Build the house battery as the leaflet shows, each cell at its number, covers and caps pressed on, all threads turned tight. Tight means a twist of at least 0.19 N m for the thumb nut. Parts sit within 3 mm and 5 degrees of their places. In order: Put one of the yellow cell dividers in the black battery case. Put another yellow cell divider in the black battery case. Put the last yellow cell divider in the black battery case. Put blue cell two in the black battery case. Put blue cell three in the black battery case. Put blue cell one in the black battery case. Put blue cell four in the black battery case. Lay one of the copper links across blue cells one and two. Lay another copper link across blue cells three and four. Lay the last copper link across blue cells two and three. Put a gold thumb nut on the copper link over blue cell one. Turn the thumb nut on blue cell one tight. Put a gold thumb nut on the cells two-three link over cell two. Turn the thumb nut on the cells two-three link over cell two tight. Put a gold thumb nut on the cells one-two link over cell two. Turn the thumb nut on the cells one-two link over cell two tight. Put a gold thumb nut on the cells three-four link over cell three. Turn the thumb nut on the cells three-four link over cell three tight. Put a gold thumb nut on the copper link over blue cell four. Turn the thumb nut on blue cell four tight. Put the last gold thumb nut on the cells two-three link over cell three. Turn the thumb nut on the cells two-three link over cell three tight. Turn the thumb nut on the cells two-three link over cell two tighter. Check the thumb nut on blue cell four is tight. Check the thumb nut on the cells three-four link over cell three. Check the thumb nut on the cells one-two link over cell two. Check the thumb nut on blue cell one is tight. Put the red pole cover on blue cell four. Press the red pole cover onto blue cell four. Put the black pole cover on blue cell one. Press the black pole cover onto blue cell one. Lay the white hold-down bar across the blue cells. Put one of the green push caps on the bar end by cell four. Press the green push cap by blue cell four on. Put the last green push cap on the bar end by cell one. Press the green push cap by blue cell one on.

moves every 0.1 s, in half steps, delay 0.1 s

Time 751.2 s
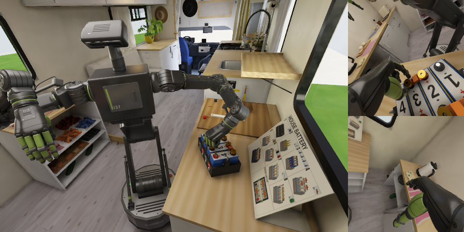C534 R394581347500600500554500416096t515488623i521606624m504606625r487607622l472604602e316572379 L541643399500600499599500517014t510473624i520433625m507456570r490458561l478460555e559589473

Lt504491498i498510498
Lt501485497i501515497
Lt497486497i502515497
hold
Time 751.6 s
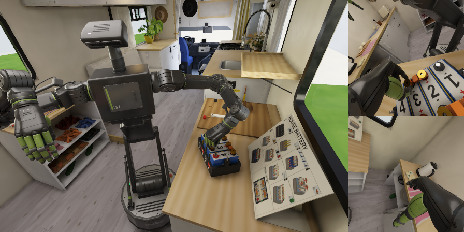C534 R394581347500600500554500416096t515488623i521606624m504606625r487607622l472604602e317572379 L541643399500600499599500517009t517470624i515436625m507456570r490458561l478460555e559589473

Lt497486497i503514496
Lt497485496i504514495
Lt497484496i505515495
Lt496483496i504515495
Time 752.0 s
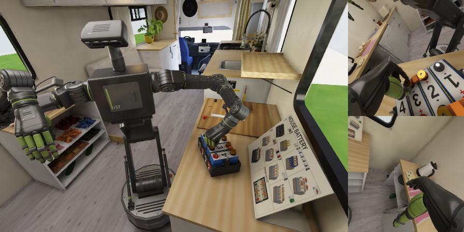C534 R394581347500600500554500416096t515488623i521606624m504606625r487607622l472604602e317572379 L541643400500600499599500517009t514470624i517437626m507456570r490458561l478460555e559589473

Li503515495
Lt499483496i501515495
Lt501483497i500515496
Lt496496500i503502500
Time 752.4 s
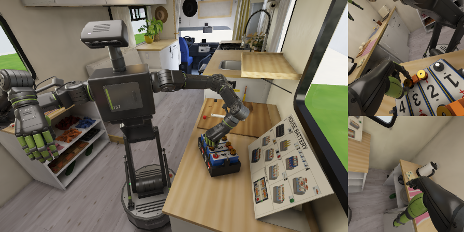C534 R394581347500600500554500416096t515488623i521606624m504606625r487607622l472604602e317572379 L541643400500600499598500517004t506467624i526440625m507456570r490458561l478460555e559589473

Lt495499500i504500500
Lt493500499i504498500
Lt497502499i501496500
Lt505506500i496493500
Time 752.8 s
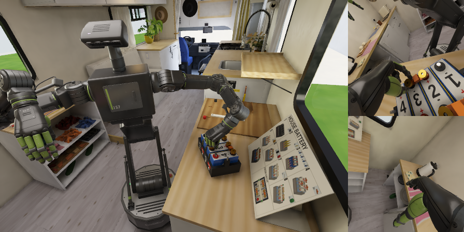C534 R394581347500600500554500416096t515488623i521606624m504606625r487607622l472604602e316572379 L541643399500600499598500517003t500466624i530441625m507456570r490458561l478460555e559589473

Lt512508500i489491500
Lt515506500i486493500
Lt512501499i490499500
Lt506494498i496506499
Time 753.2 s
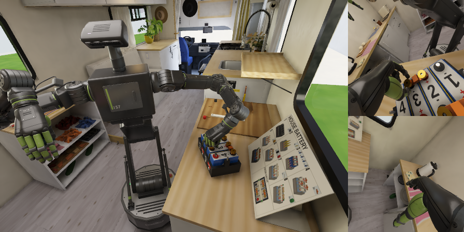C534 R394581347500600500554500416096t515488623i521606624m504606625r487607622l472604602e317572379 L541643399500600499599500517015t513474624i517432625m507456570r490458561l478460555e559589473

Lt502487498i501513498
Lt501485497i502515497
Lt497487497i502515496
hold
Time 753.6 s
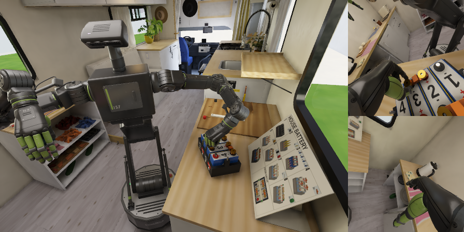C534 R394581347500600500554500416096t515488623i521606624m504606625r487607622l472604602e317572379 L541643399500600499599500517009t517470624i516436625m507456570r490458561l478460555e559589473

Lt496486496i503514495
Li504515495
Lt496484496i505515495
Lt497483497i505515496
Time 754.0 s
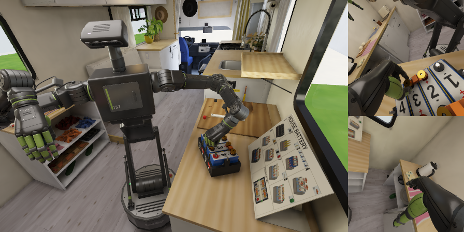C534 R394581347500600500554500416096t515488623i521606624m504606625r487607622l472604602e317572379 L541643400500600499599500517008t512469624i520437625m507456570r490458561l478460555e559589473

Lt498483497i503516496
Lt500483497
Lt502483497i498515496
Lt495498499i503501499
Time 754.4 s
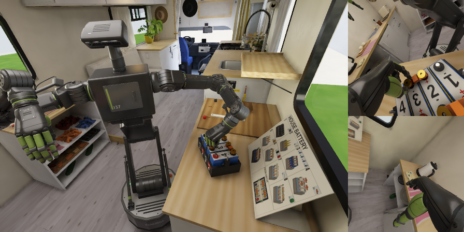C534 R394581347500600500554500416096t515488623i521606624m504606625r487607622l472604602e317572379 L541643399500600499598500517003t505466625i527441626m507456570r490458561l478460555e559589473

L498500501t494500499i505499499
Lt495501499i503497499
Lt501505500i499494500
Lt509508500i492491501
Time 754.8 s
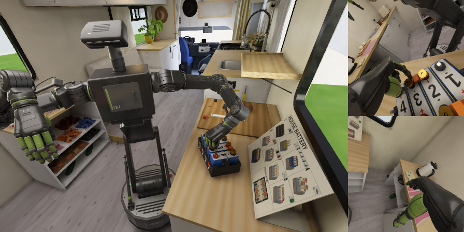C534 R394581347500600500554500416096t515488623i521606624m504606625r487607622l472604602e316572379 L541643399500600499598500517004t500467624i529440624m507456570r490458561l478460555e559589473

Lt515507500i487492501
Lt514504500i488497500
Lt508497499i493503499
Lt504490498i499510498
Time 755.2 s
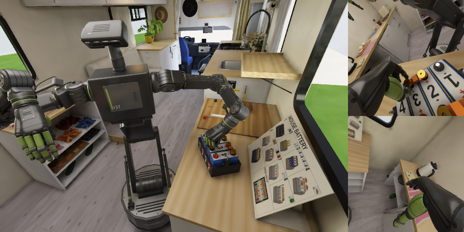C534 R394581347500600500554500416096t515488623i521606624m504606625r487607622l472604602e317572379 L541643399500600499599500517013t516473624i516433625m507456570r490458561l478460555e559589473

Lt501485497i501515497
Lt498487497i502515497
Lt497488497
Lt497487497i504514496
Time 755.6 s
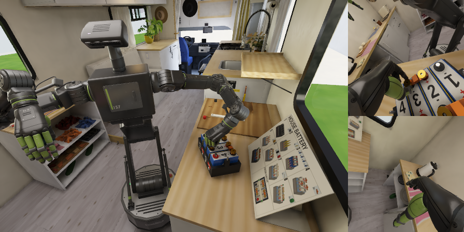C534 R394581347500600500554500416096t515488623i521606624m504606625r487607622l472604602e317572379 L541643399500600499599500517008t516469624i515436625m507456570r490458561l478460555e559589473

Lt496486496
Lt497485496i505515495
Lt498484496
Lt499484497i503515496
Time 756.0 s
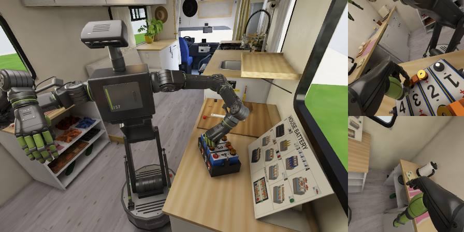C534 R394581347500600500554500416096t515488623i521606624m504606625r487607622l472604602e317572379 L541643399500600499599500517007t510469624i521437625m507456570r490458561l478460555e559589473

Lt500483497i501515496
Li500515496
Lt497497500i503502500
Lt496500500i504499500
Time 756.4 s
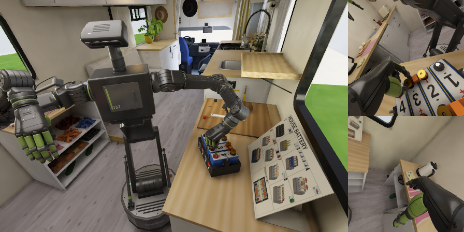C534 R394581347500600500554500416096t515488623i521606624m504606625r487607622l472604602e317572379 L541643399500600499598500517002t504465624i528442625m507456570r490458561l478460555e559589473

Lt495501500i504498500
Lt499504500i501495500
Lt506507500i495492500
Lt513508500i489490500
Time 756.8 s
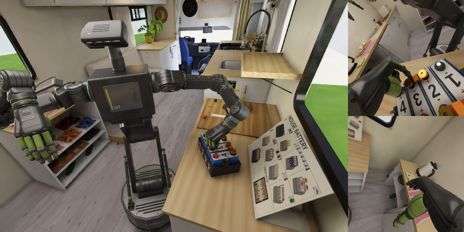C534 R394581347500600500554500416096t515488623i521606624m504606625r487607622l472604602e316572379 L541643399500600499599500517006t502469624i528439625m507456570r490458561l478460555e559589473

Lt515506499i487493500
Lt511500499i491500500
Lt505493498i496508499
Lt502486497i501514497
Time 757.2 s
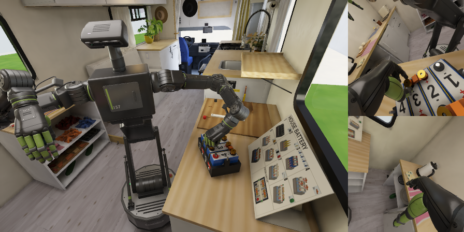C534 R394581347500600500554500416096t515488623i521606624m504606625r487607622l472604602e317572379 L541643399500600499599500517011t517471623i515434625m507456570r490458561l478460555e559589473

Lt501485497i502515497
Lt497487497i502514496
Li503514496
Lt497487497
Lt496486497i504514496
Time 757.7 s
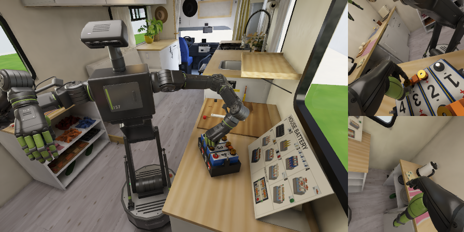C534 R394581347500600500554500416096t515488623i521606624m504606625r487607622l472604602e317572379 L541643399500600499599500517008t515469624i516436625m507456570r490458561l478460555e559589473

Lt496485496i504515495
Lt497484496i504515495
Lt499483497i503516496
Lt501483497
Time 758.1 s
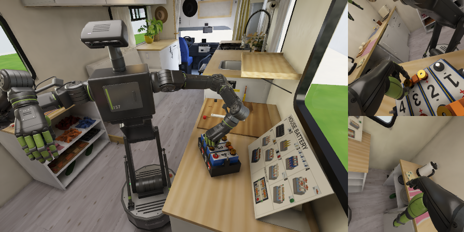C534 R394581347500600500554500416096t515488623i521606624m504606625r487607622l472604602e317572379 L541643399500600499598500517007t509468624i522438625m507456570r490458561l478460555e559589473

Li499515495
Lt496498500i504500500
Lt494500500i505498500
Lt496502500i503496500
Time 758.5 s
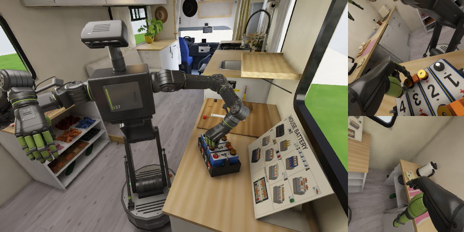C534 R394581347500600500554500416096t515488623i521606624m504606625r487607622l472604602e316572379 L541643399500600499598500518002t503466624i528442625m507456570r490458561l478460555e559589473

Lt503506500i498493500
Lt511508499i491490500
Lt515507499i487491500
Lt512503499i488497500
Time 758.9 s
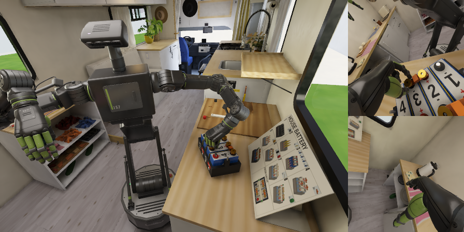C534 R394581347500600500554500416096t515488623i521606624m504606625r487607622l472604602e316572379 L541643399500600499599500517012t507472624i524434625m507456570r490458561l478460555e559589473

Lt507496499i494504499
Lt503488498i500512498
Lt501485497i502515497
Lt498487497i502514497
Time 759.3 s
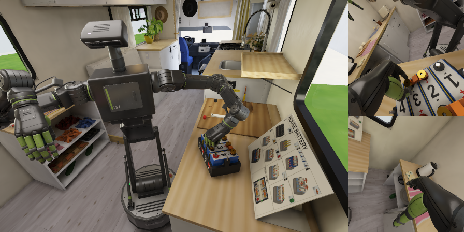C534 R394581347500600500554500416096t515488623i521606624m504606625r487607622l472604602e317572379 L541643399500600499599500517010t516471623i515435625m507456570r490458561l478460555e559589473

Lt497487497
Lt497486497i503514496
Lt497486497i504514496
Lt497485496i505515495
Lt497484496i504515495
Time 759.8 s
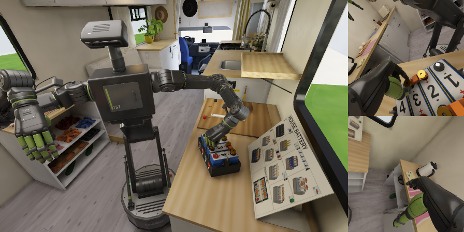C534 R394581347500600500554500416096t515488623i521606624m504606625r487607622l472604602e317572379 L541643399500600499599500517009t513470624i517436625m507456570r490458561l478460555e559589473

Lt498483496i503516495
Lt500482497
Li499515496
Lt496497500i503501500
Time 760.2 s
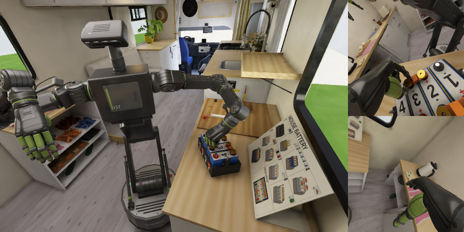C534 R394581347500600500554500416096t515488623i521606624m504606625r487607622l472604602e317572379 L541643400500600499598500517003t505466624i526441625m507456570r490458561l478460555e559589473

Lt495500499i505499500
Lt494501499i504498500
Lt500504499i500495500
Lt507507500i493491500
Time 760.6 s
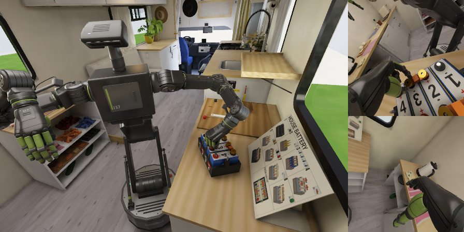C534 R394581347500600500554500416096t515488623i521606624m504606625r487607622l472604602e316572379 L541643399500600499598500517002t500466624i530441625m507456570r490458561l478460555e559589473

Lt514507500i488490500
Lt515505500i487494500
Lt510499500i492502500
Lt504491499i498510499
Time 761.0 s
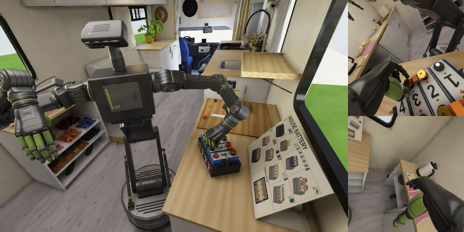C534 R394581347500600500554500416096t515488623i521606624m504606625r487607622l472604602e317572379 L541643399500600499599500517015t515474624i517432625m507456570r490458561l478460555e559589473

Lt501485497i501515497
Lt497486497i502515497
Li502514496
Lt497487496i503514496
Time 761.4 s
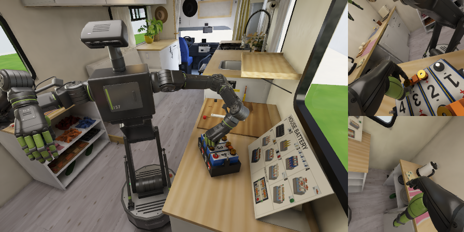C534 R394581347500600500554500416096t515488623i521606624m504606625r487607622l472604602e317572379 L541643400500600499599500517009t515470624i515436625m507456570r490458561l478460555e559589473

Lt497486496i504514495
Lt497485496i505515495
Lt496484496i504515495
Lt497483497i503515496
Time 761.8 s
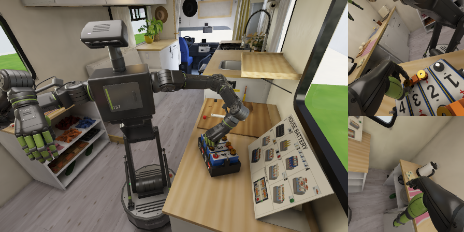C534 R394581347500600500554500416096t515488623i521606624m504606625r487607622l472604602e317572379 L541643400500600499599500517007t511469624i521437625m507456570r490458561l478460555e559589473

Lt499483497i502515496
Lt501483497i500515496
Lt496496500i503503500
Lt494499499i503500500
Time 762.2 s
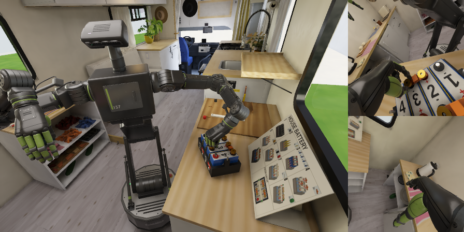C534 R394581347500600500554500416096t515488623i521606624m504606625r487607622l472604602e317572379 L541643399500600499598500517003t506466625i527441625m507456570r490458561l478460555e559589473

Lt493500499i504498500
Lt497502499i502496500
Lt505506500i496493500
Lt512508500i490491500
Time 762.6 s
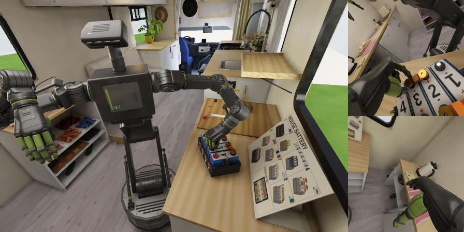C534 R394581347500600500554500416096t515488623i521606624m504606625r487607622l472604602e316572379 L541643399500600499599500517006t501468624i529438625m507456570r490458561l478460555e559589473

Lt515506500i486493500
Lt512502500i490499500
Lt507494499i496506499
Lt502487497i500513497
